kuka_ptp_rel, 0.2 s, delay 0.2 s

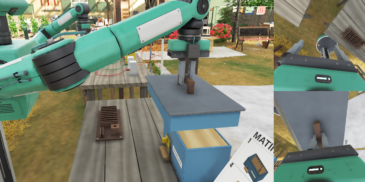R joints 114 45 -94 62 -81 109 -68, 685 -428 378, -1 0 -100, 100 -8 -1, 16. L joints 164 81 -129 116 115 -116 57, 381 460 382, 0 0 -100, 34 -94 0, 110. Torso joints 609. Base. Camera 410 -1004 576, 20 92 -35, 98 -21 -1

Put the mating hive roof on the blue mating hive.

R: PTP_REL {A1 -2.50, A2 -5.14, A3 -0.45, A4 -5.41, A5 -0.20, A6 -2.40, A7 -0.19}
R: GRIP(0.0)
L: PTP_REL {A1 0.06, A2 0.07, A3 0.03, A4 0.07, A5 0.01, A6 -0.07, A7 0.05}
